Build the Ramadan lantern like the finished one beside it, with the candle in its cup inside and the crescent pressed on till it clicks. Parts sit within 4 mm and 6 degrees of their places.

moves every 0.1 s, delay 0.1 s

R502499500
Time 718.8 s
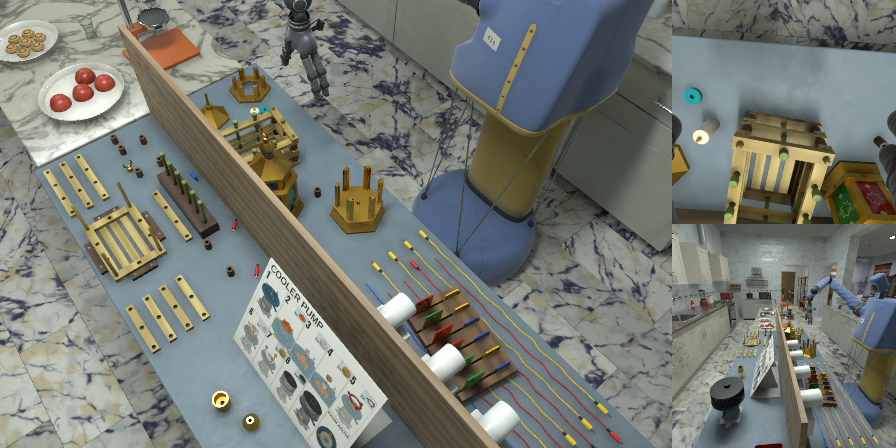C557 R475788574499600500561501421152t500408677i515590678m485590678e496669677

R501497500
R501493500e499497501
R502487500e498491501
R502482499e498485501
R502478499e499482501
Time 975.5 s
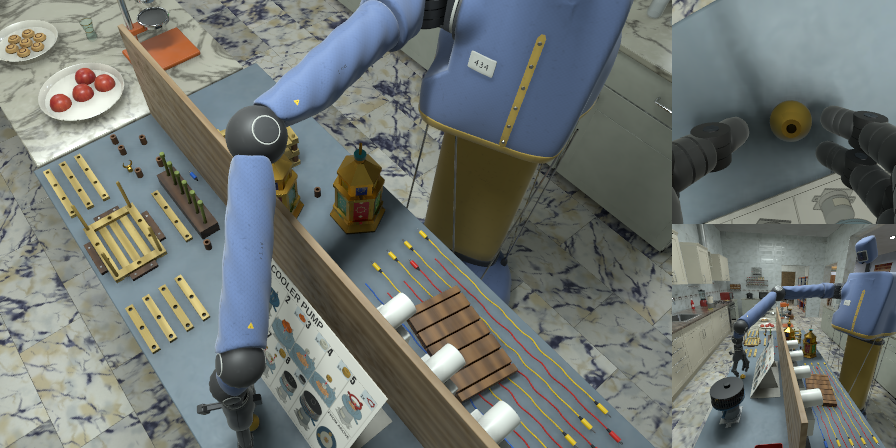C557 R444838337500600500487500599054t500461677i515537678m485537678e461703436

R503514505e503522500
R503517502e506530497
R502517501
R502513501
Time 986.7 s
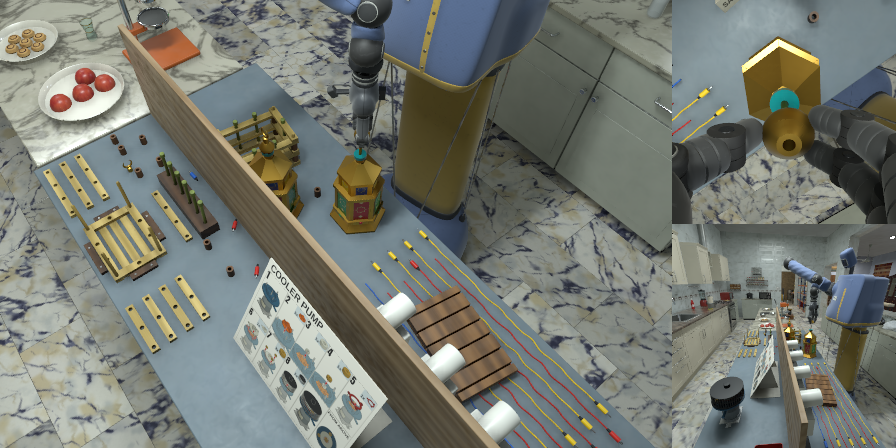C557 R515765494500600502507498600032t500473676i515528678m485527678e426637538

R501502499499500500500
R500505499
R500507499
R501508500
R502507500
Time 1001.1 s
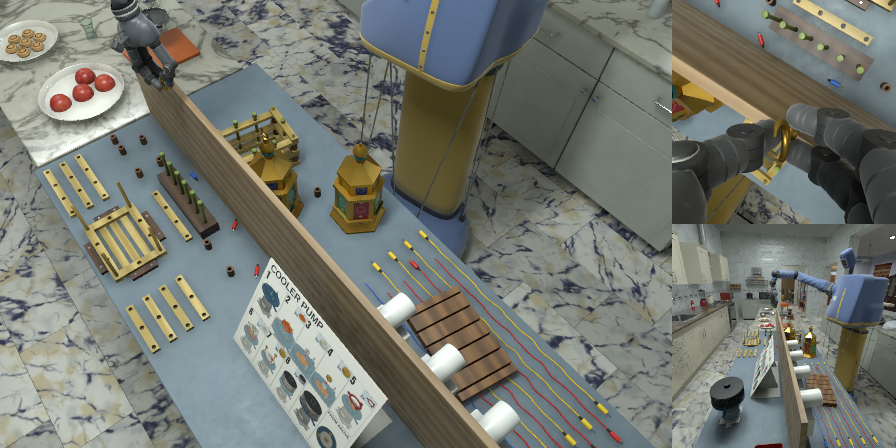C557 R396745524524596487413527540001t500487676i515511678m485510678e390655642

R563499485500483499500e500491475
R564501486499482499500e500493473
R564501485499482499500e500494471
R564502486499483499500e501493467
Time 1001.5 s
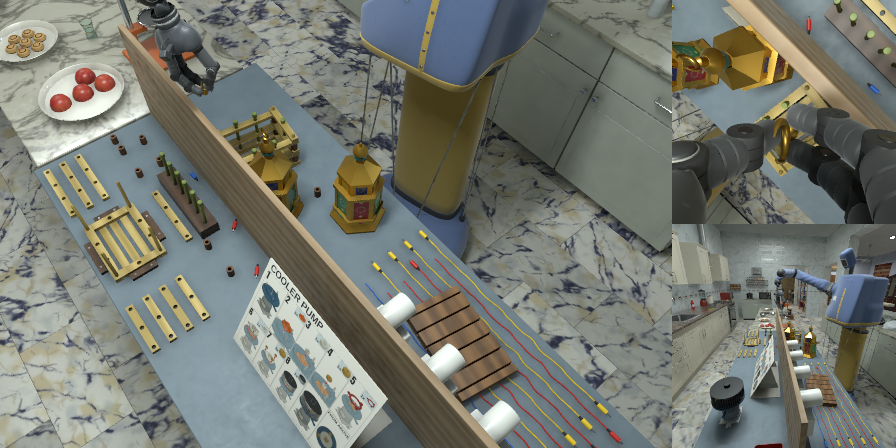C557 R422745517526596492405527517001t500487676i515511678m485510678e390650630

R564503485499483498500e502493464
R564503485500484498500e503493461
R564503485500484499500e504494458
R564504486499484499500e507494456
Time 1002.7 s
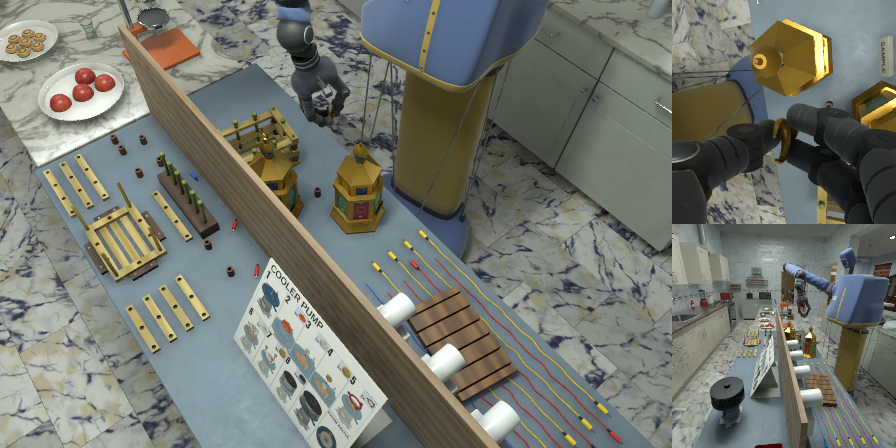C557 R501754498526596508413527458001t500487676i515511678m485510678e407641564

R538523493
R520523496
R507518499499500499500
R502509501
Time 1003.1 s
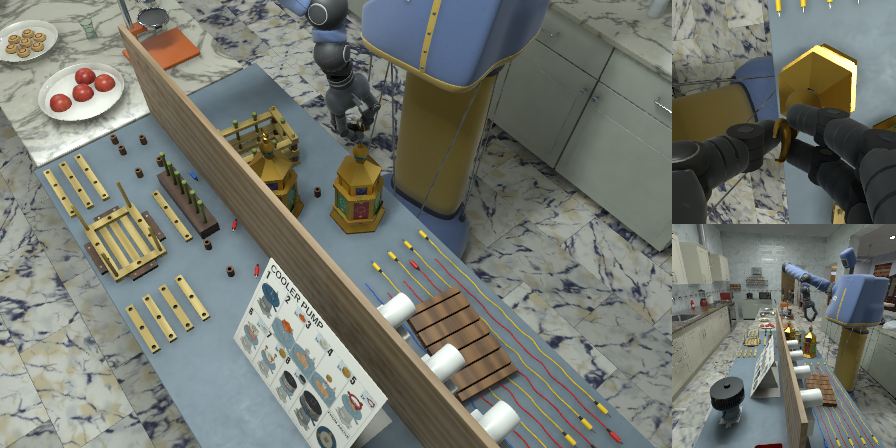C557 R513763495526596510415528455001t500487676i515511678m485510678e410647553

R502502501
hold
hold
hold
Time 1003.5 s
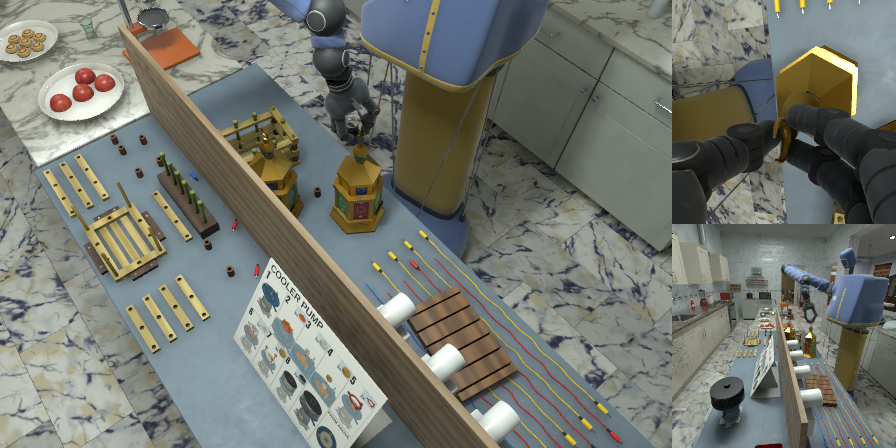C557 R514764495527596509415528455001t500487676i515511678m485510678e410648552

hold
R501500500
hold
R502500500
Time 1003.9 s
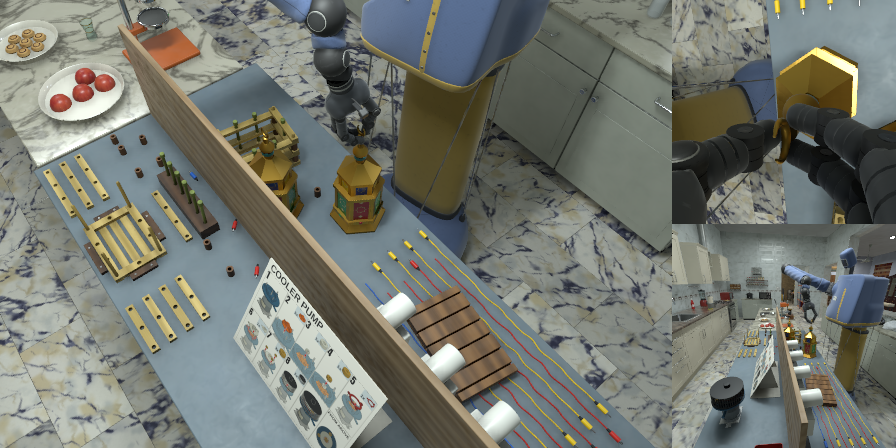C557 R514765495527596509415528455001t500487676i515511678m485510678e410648553

hold
R502499500
hold
R501500500
R501503499501501500500
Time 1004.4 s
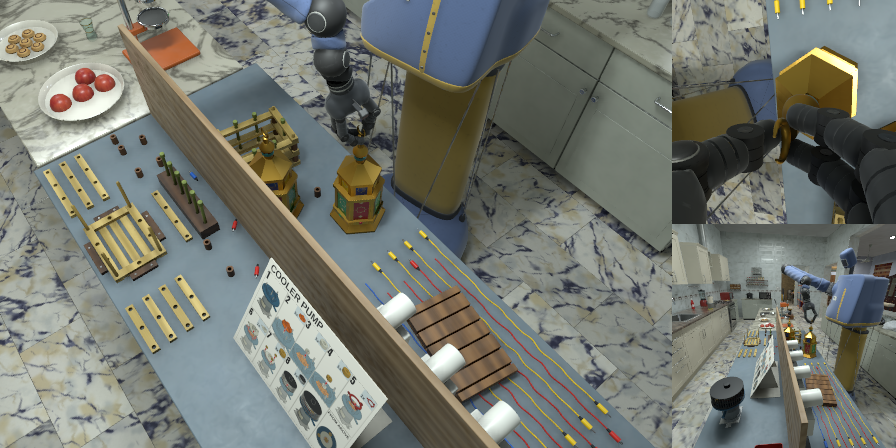C557 R513765495527596509415528455001t500487676i515511678m485510678e410648552

R501505499502501500500
R501505499
R502504500
R502503500
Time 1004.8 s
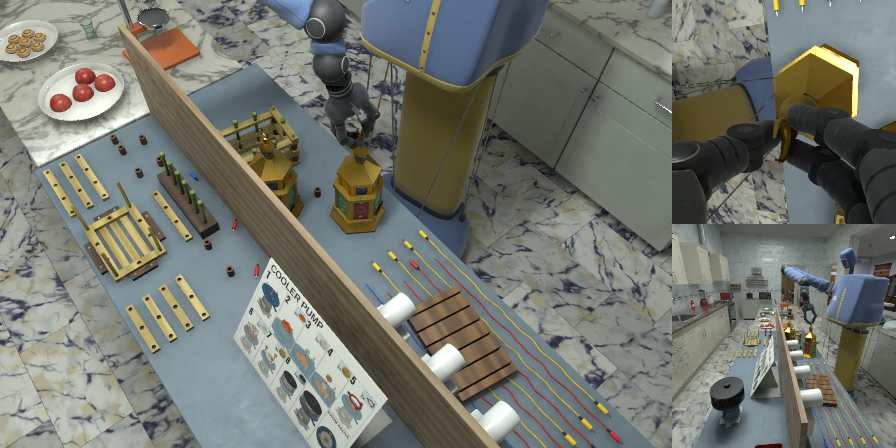C557 R513767494527596510415529456001t500487676i515511678m485510678e410650551

R502503501
R502504501
R502503500
hold
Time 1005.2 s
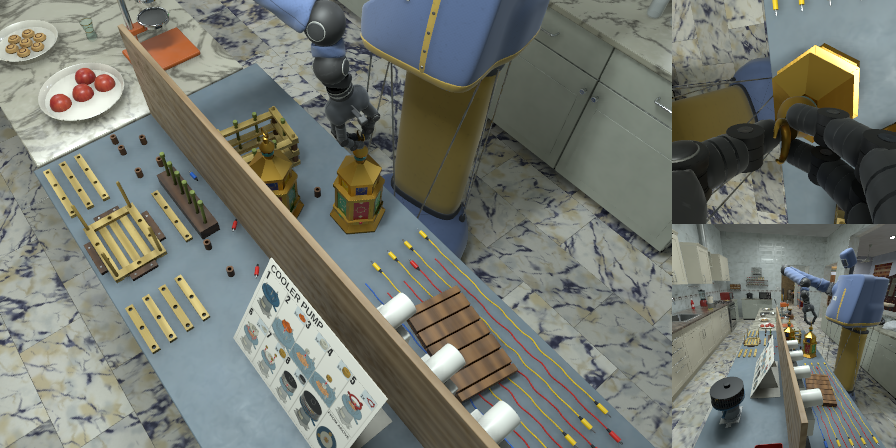C557 R513769495527596510415529456001t500487676i515511678m485510678e410651550

hold
hold
R501502500
R501504500
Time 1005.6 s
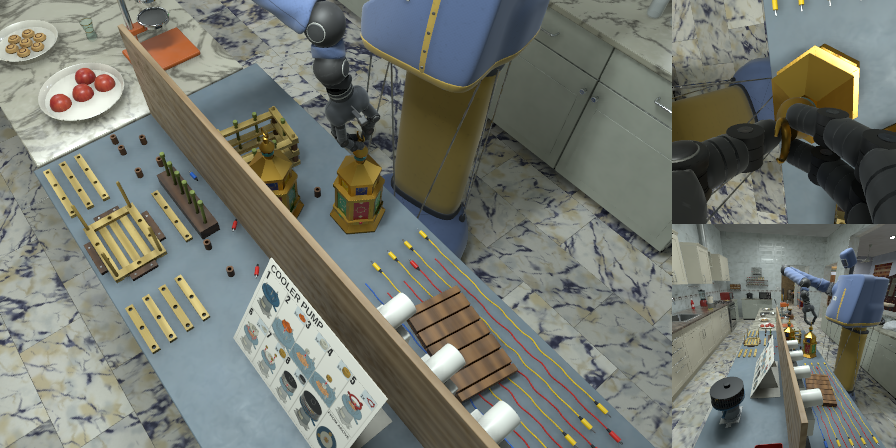C557 R513769494527596510415529456001t500487676i515511678m485510678e410651550

R502503500
Rt500502499i500498499
Rt500501500i500499500m500501500
Rt500499500i500501500
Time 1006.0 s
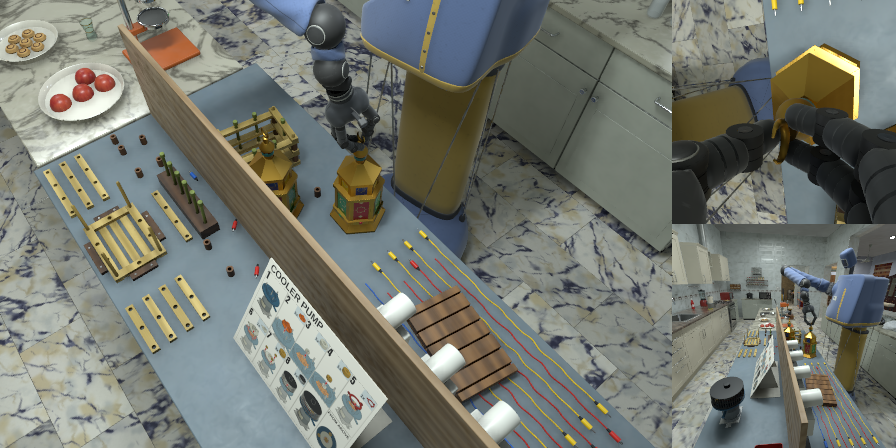C557 R513771494527596510415529456002t500486677i515510678m485510678e410652550

Rt500498500i500503500m500503500
Rt500497500i500504500m500504500
Rt500496499i500505500m500505500
hold
Rt500499500i500503500m500503500
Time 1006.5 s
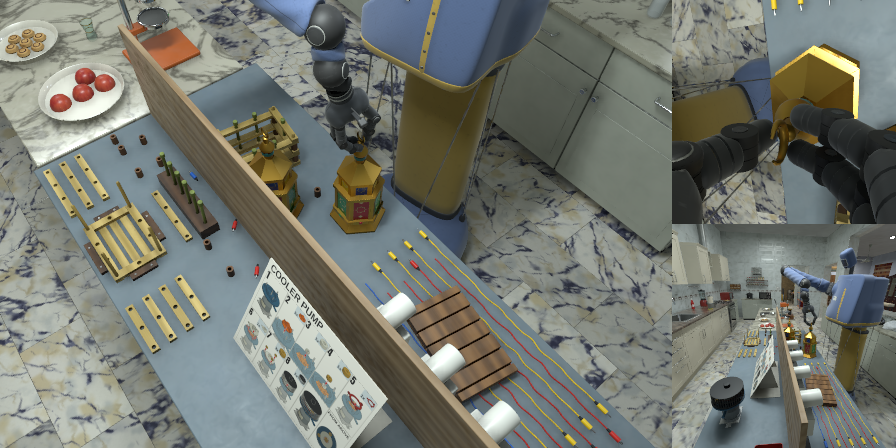C557 R513771494527596510415529456010t500482676i515515678m485514678e410652550

hold
hold
R502499501498499504500t500491500i500510500m500510500
R502500501497497508500t500482500i500518500m500518500
R504501500497496509500t500476500i500524500m500525500e518482486
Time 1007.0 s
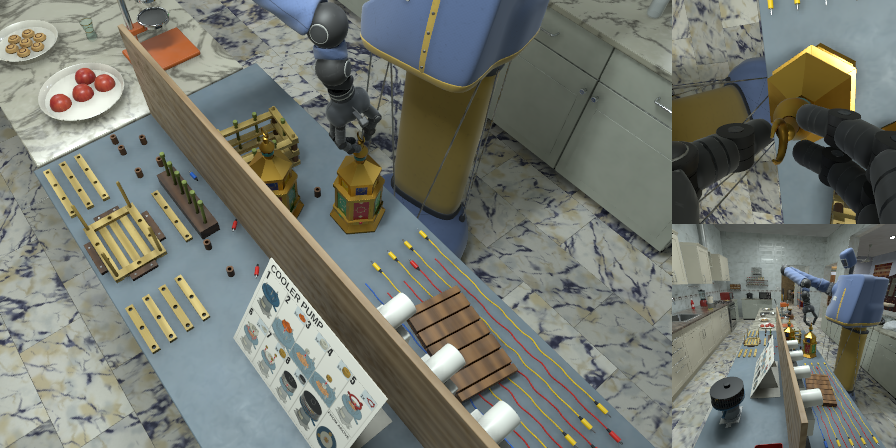C557 R513771494524597509414525455022t500477676i515521678m485521678e411651549

R504502500496495509500t500478500i500523500m500523500
R503503501496495509500i500515500m500515500
R502504501496496509500t500493500
R501504501495496509500
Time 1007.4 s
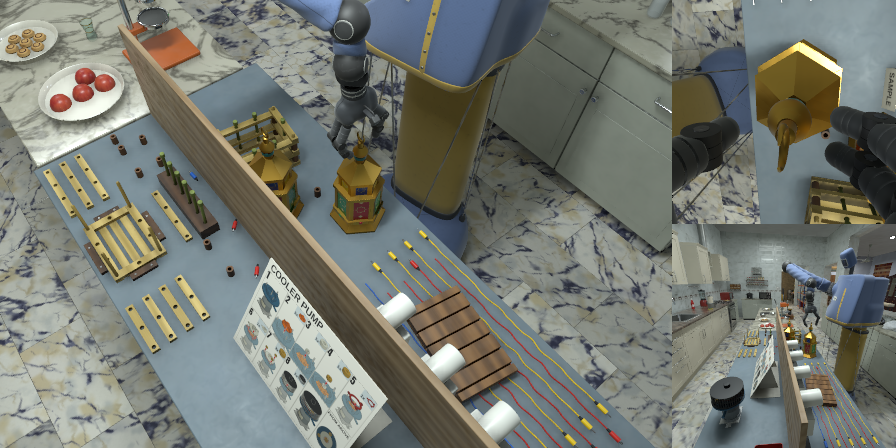C557 R514773494508600504416509447072t500452676i515547678m485546678e421643540

R502505501495496508500
R503506501497497505500
R502507500
R501508500500500501500
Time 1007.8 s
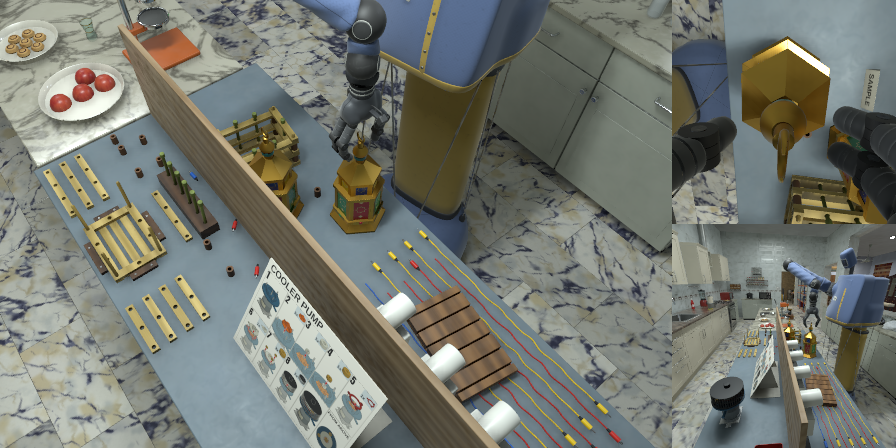C557 R514775494501600500418500443073t500451676i515547678m485547678e426641536

R501508500
R502508500
R503508501
R502508501
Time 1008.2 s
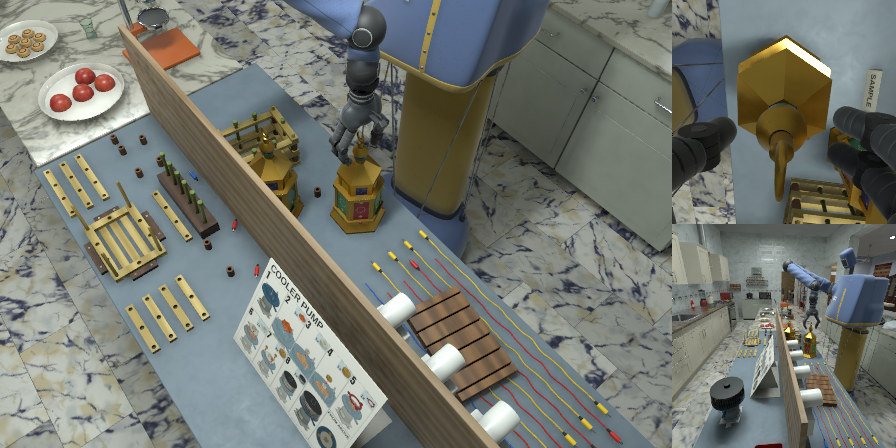C557 R514780494500600500417500444073t500451676i515547678m485547678e427644533

R502508500
R501508500
R501508500
R502508500
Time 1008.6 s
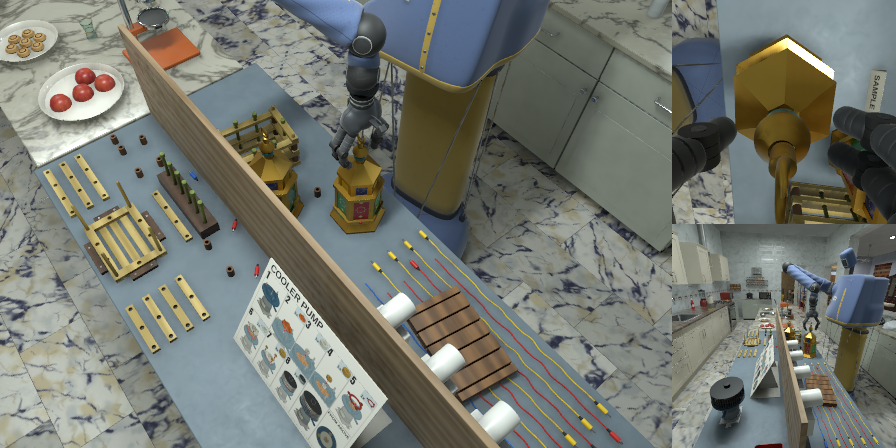C557 R514783494500600500417500444073t500451676i515547678m485547678e426647532

R502508500
R502508500
R501508501e499505498
R501507501
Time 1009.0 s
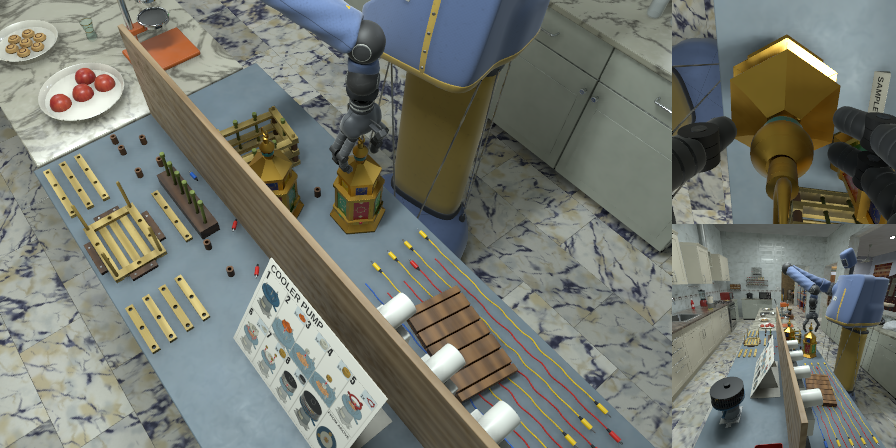C557 R514787494500600500417500444073t500451676i515547678m485547678e427650530

R502506500
R502506500
R502505500
R502504500
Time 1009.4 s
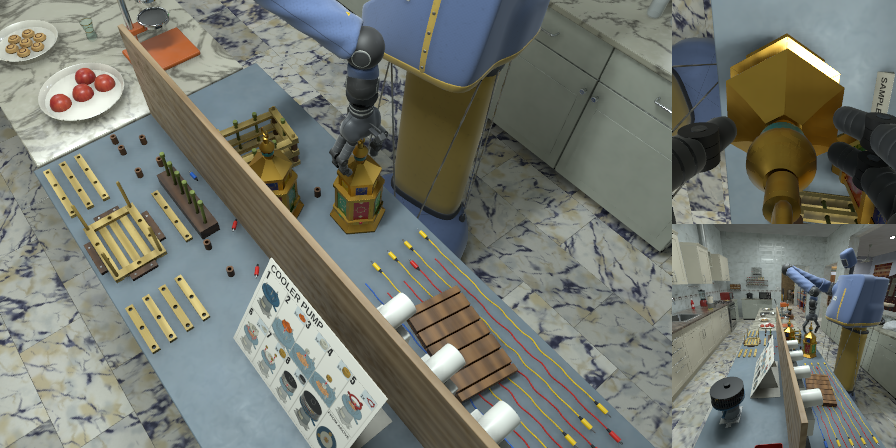C557 R514790494500600500417500444073t500451676i515547678m485547678e427652528

R502504501
R501503501
R501502501
R502503500
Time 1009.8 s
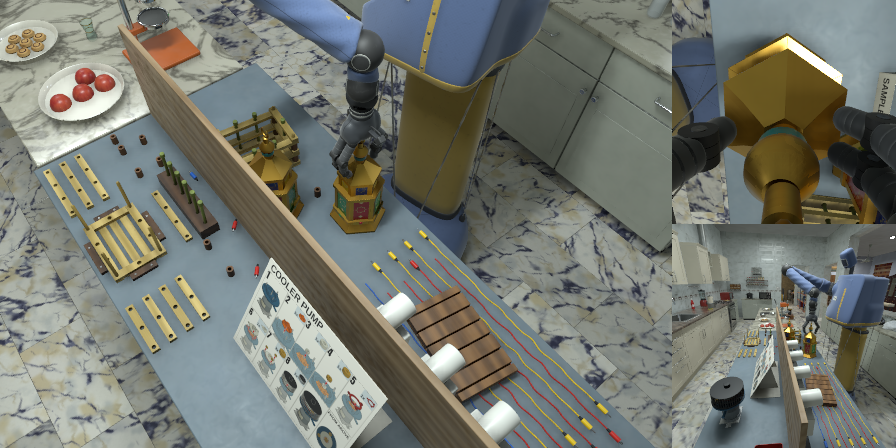C557 R514792494500600500417500444073t500451676i515547678m485547678e427653528

R502504500
R502504500
R501506501
R501507501
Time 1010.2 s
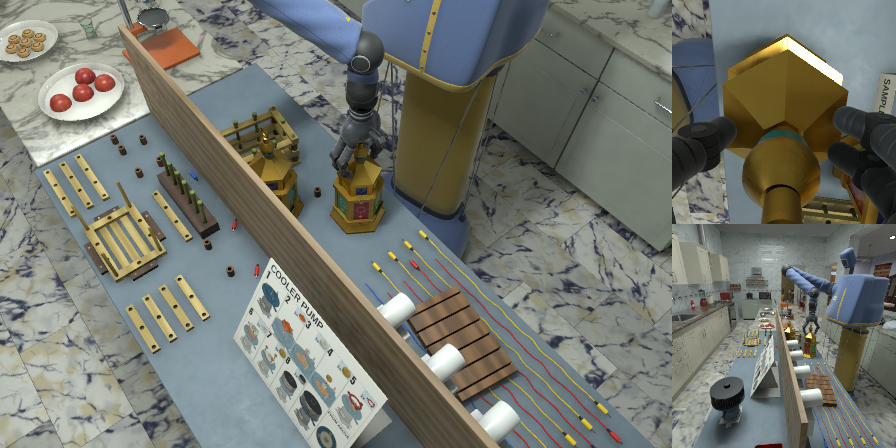C557 R514793494500600500417500444073t500451676i515547678m485547678e426654528

R501508500
R502510500
R502511501
R501512501
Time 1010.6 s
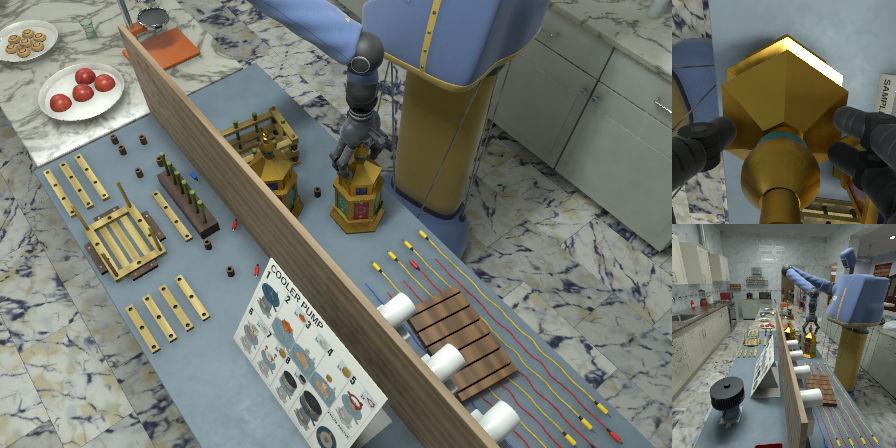C557 R514793494500600500417500443073t500451676i515547678m485547678e426655528

R501512501
hold
R502512501
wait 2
R502505501
R502497501
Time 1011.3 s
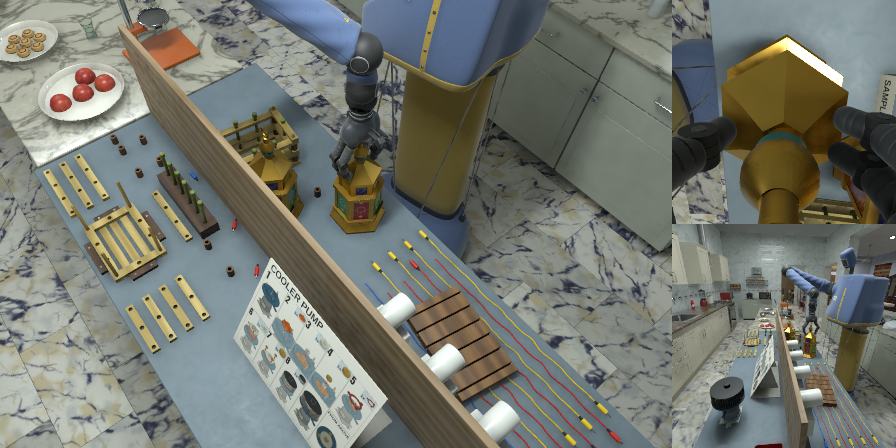C557 R514793494501600499417500443073t500451676i515547678m485547678e426655528

R502482501
R502465501e500472514
R502453501e499464520
R502449501e499464523
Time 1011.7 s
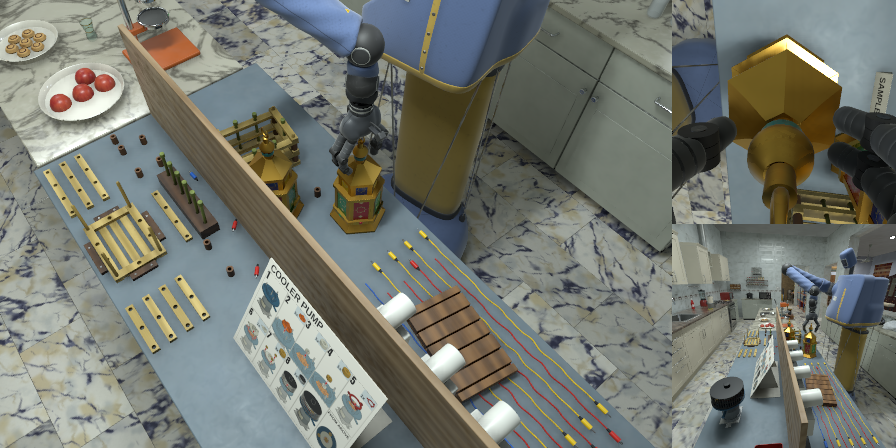C557 R514786494500600500417500444073t500451676i515547678m485547678e427649531

R501448500e499466524
R501449499e499467525
R501450499e500469525
R502450499e501471525
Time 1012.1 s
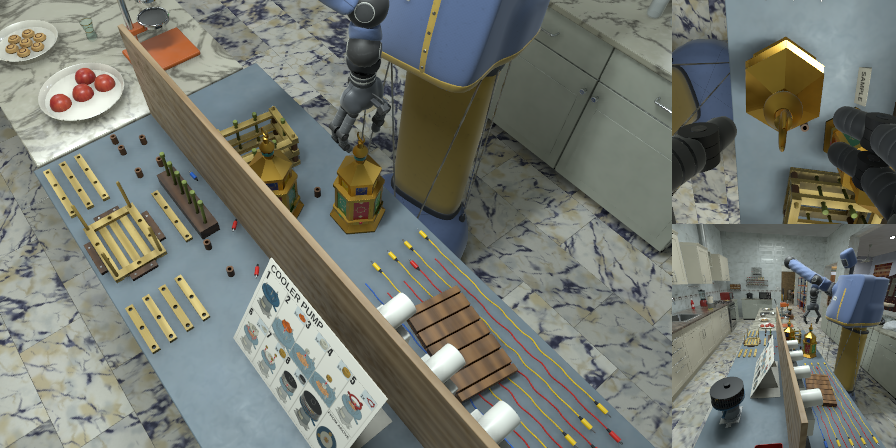C557 R514761494500600499417500444073t500451676i515547678m485547678e427629544

R502453499e501474523
R502460500e501478521
R502471500
R502481499
